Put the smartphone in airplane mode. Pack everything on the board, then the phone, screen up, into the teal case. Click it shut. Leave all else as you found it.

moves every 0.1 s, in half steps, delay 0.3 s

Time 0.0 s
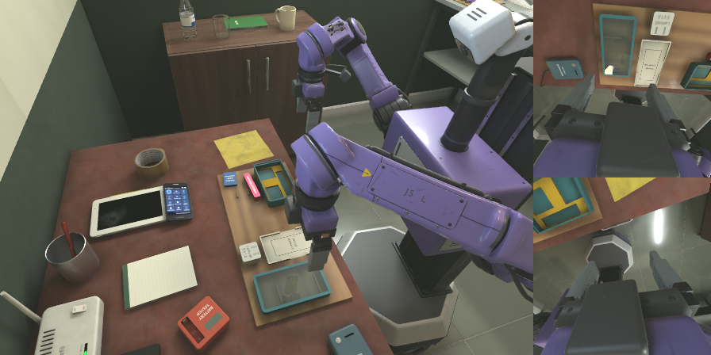C545 R529630437500600500482500598094e567597508 L521626331500600500482500598094e596588299

hold
R500496500 L500496500
R500486500e500486500 L500486500e500486500
R500472500e500472500 L500472500e500472500
R500456500e500456500 L500456500e500456500
R500440500e502444499 L500440500e501444502
R500430500e503436496 L500430500e500438504
R500430500e503436496 L500430500e500436504
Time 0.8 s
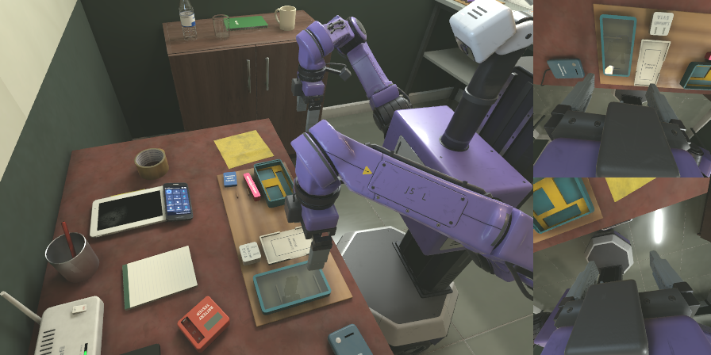C545 R529628437500600500482500598094e567596508 L521624331500600500482500598094e596586299

R502436499e502438499 L501436502e501438502
R502440499e500440500 L500440500e500440500
R500442500e500440500 L500442500e500440500
R500442500e500442500 L500442500e500442500
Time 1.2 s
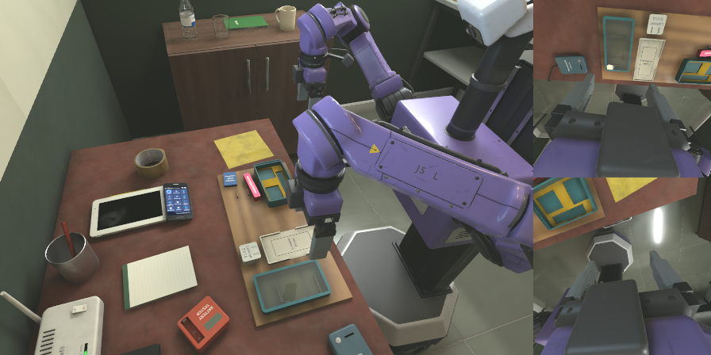C545 R529618437500600500482500598094e567587508 L521614331500600500482500598094e596577299

R500442500e500442500 L500442500e500442500
R500442500e500442500 L500442500e500442500
R500440500e500442500 L500440500e500442500
R500442500e500442500 L500442500e500442500
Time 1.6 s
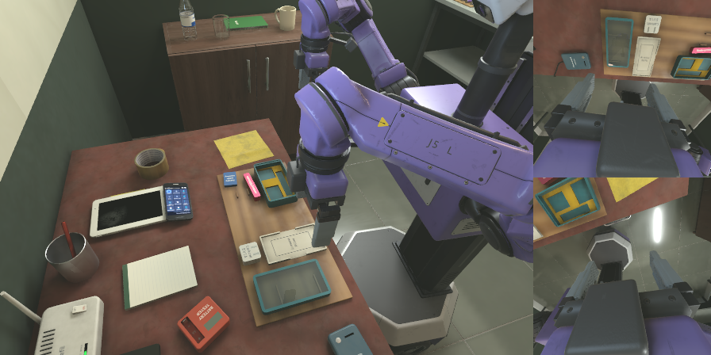C545 R529609437500600500482500598094e567577508 L521605331500600500482500598094e596568299

R500444500e500442500 L500444500e500442500
R500446500e499444503 L500446500e501444497
R500454500e497448504 L500454500e499446494
R500468500e497462504 L502468499e501460493
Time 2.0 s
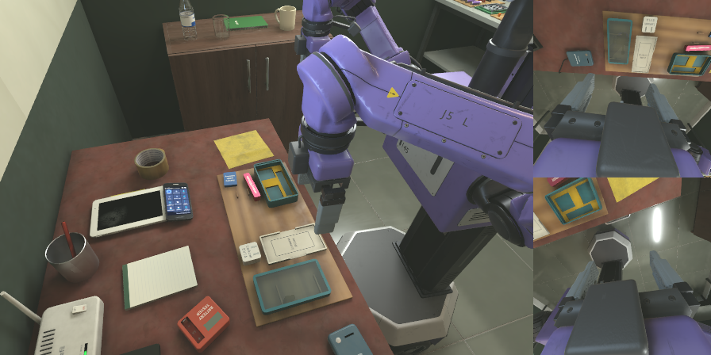C545 R529600437500600500482500598094e567568508 L521596331500600500482500598094e596559299

hold
R500492500
L500496500
hold
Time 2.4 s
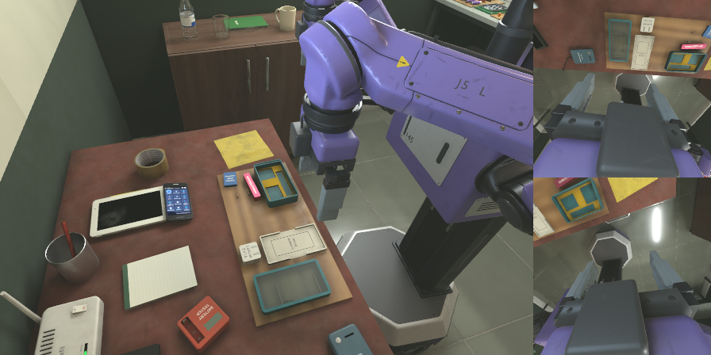C545 R529593437500600500482500598094e567560508 L521589331500600500482500598094e596551299

hold
hold
hold
B504500502
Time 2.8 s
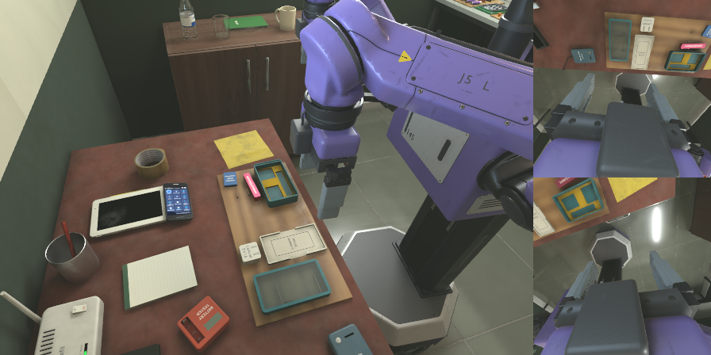C545 R529592437500600500482500598094e567559508 L521588331500600500482500598094e596550299

B515500508
B531500515
B541501521
B540501521
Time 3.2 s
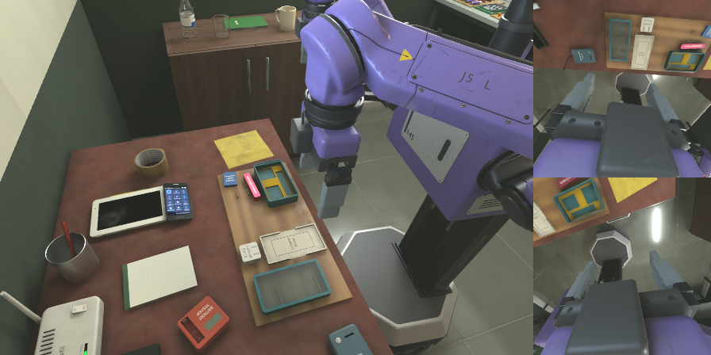C545 R528592436500600500482500598094e566559508 L521587331500600500482500598094e596550299

B528500515
hold
hold
hold
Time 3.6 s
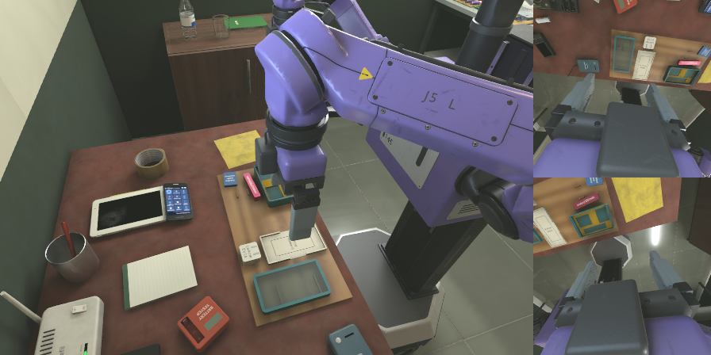C545 R510592427501600500477500597094e547559502 L508589321501600500477500597094e588550294

hold
hold
hold
hold
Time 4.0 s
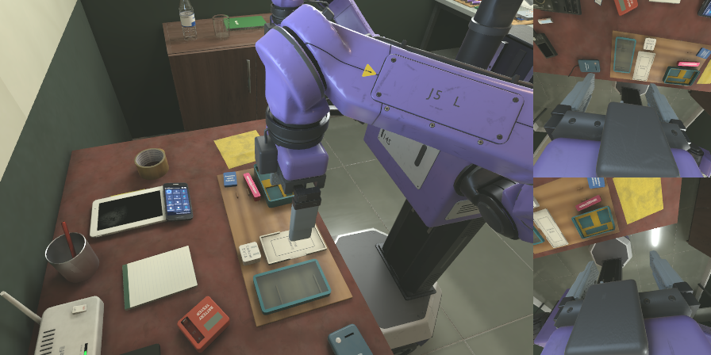C545 R511591427500600500476500597094e543559501 L509587322500600500476500597094e586550293

hold
hold
hold
R482514491499494503460
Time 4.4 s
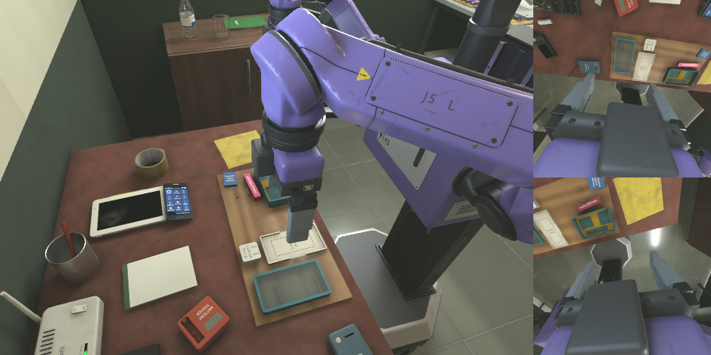C545 R510592427500600500476500597094e543559501 L509588321500600500476500597094e586550293

R465528480496486506460
R438550466496478509460
R414568454493470513460
R399580446492464515460e432550472
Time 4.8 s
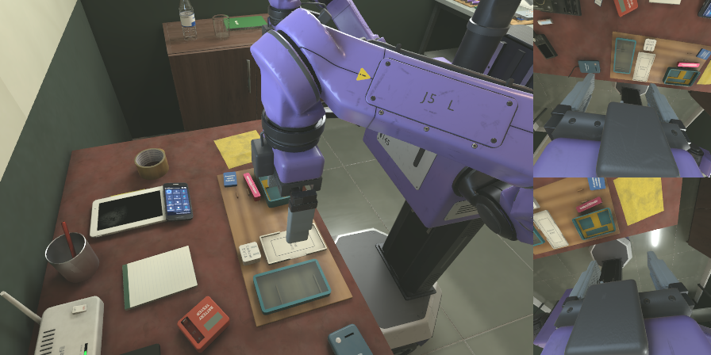C545 R509592426499600500475500597070e543559501 L509588321500600500476500597094e586550293

R389588440491460518483
R385590437489458519500
R384592436489458519500
R384592436488458520500e440564461
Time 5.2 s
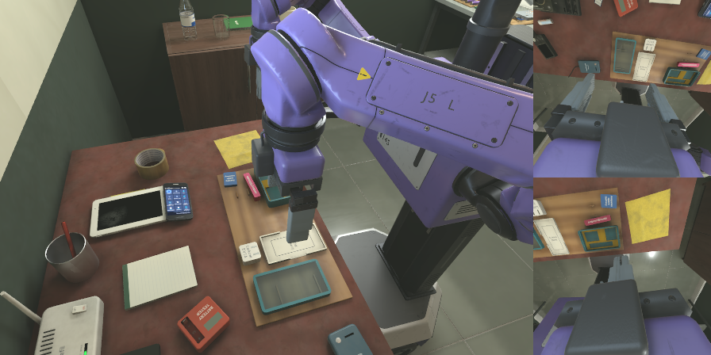C545 R497602420494600496460501592000e536563497 L508588321500600500476500597094e586550293

R384594436489456522500e442570460
R384592436489456522500e447570457
R384592436489456522500e449574452
R384592436489458522500
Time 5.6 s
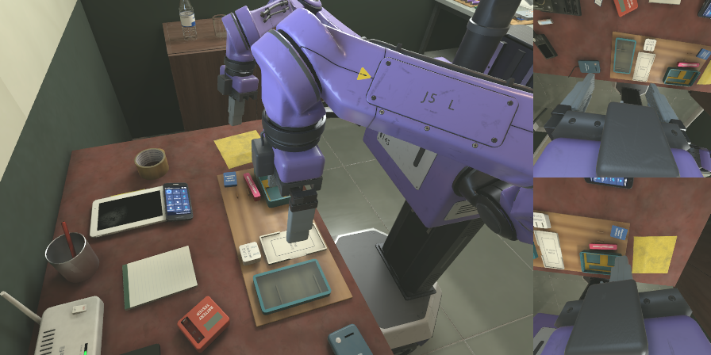C545 R479616410487598489441501581000e525572491 L509588321500600500476500597094e586550293

R384590436490458521500
R390584439489460519500
R399574444491462518500
R418558454492470515500e478552448
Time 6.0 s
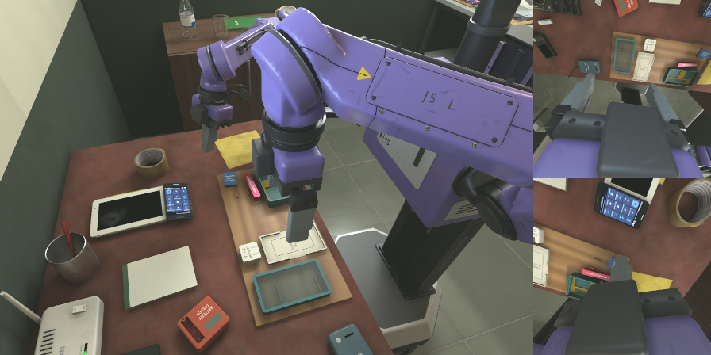C545 R461630401480596480424498565000e517583484 L508588321500600500476500597094e586550293

R440544466493478513500e485542461
R462526479496486509500e489532474
Re497514490
hold
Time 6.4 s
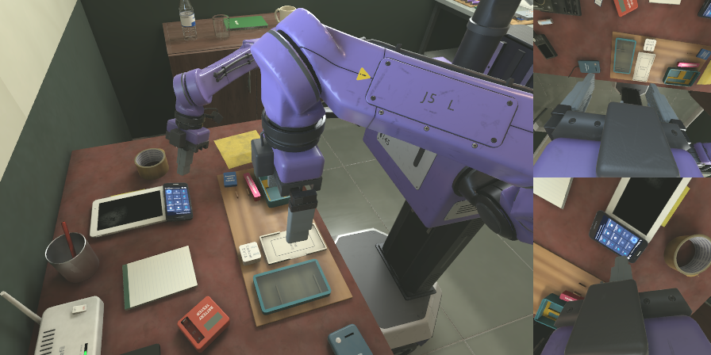C545 R446641392478593472413494550000e512591474 L508588321500600500476500597094e586550293

hold
hold
hold
R493522495
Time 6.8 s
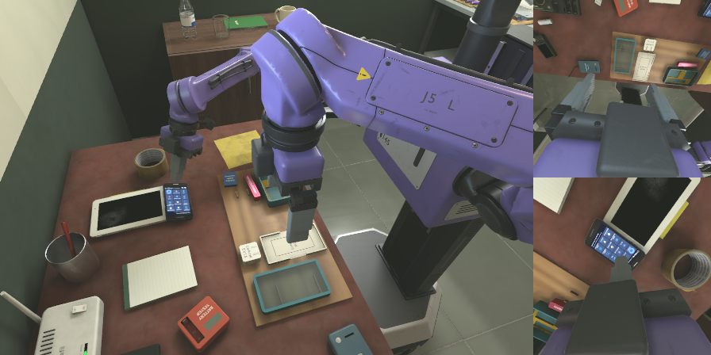C545 R443644391476592470411492546000e510595471 L509588321500600500476500597094e586550293

R487544488499500498500
R483560484501500497500
R483558484
R486546489501500497500
R493530495
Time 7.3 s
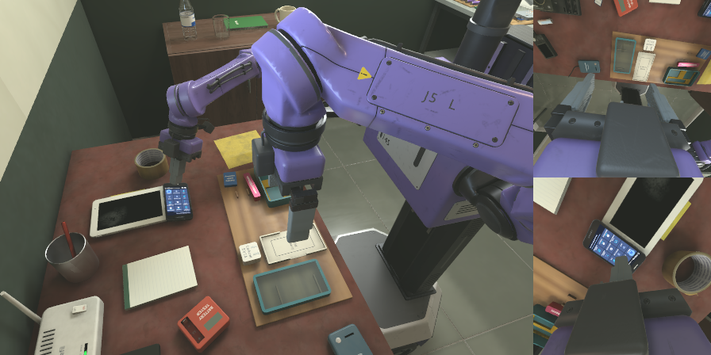C545 R441647390476592470411492546000e510596470 L509588321500600500476500597094e586550293

R496518497
R497512499
R497508499501500506500e500508504
R499506498503502510500e502504508
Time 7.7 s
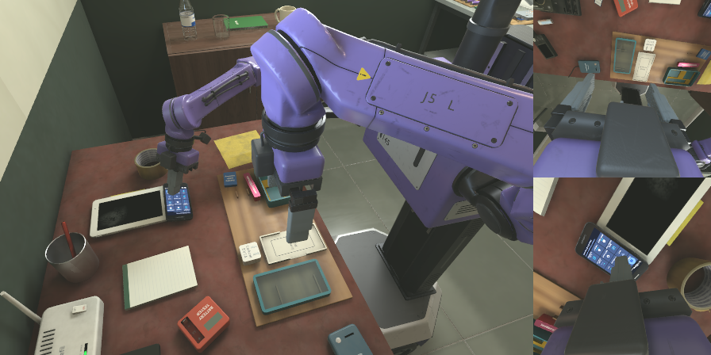C545 R439654388478593470411494546000e509599466 L508588321500600500476500597094e586550293

R500504500505502513500
R500500500507504514500
R504484503
R507468505
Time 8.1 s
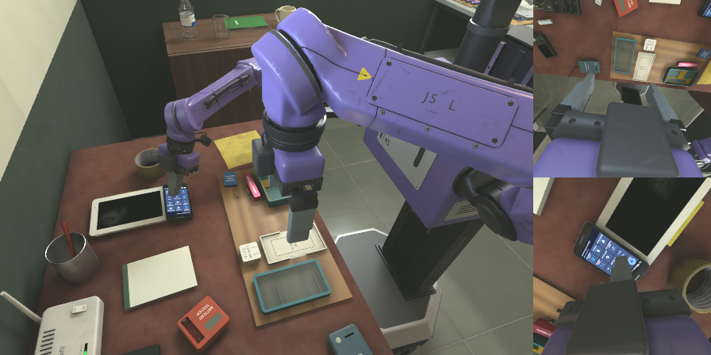C545 R439655388475592471412491546000e509600466 L509588321500600500476500597094e586550293

R509448509
R512440514501500502500e504478521
R510442515e506476520
R508454512e503486514
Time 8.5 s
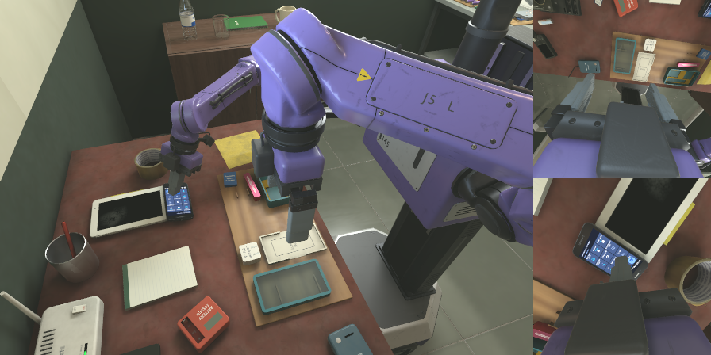C545 R440653388470592474413484547000e510598467 L508588321500600500476500597094e586551294

R505472509e502488508
hold
hold
hold
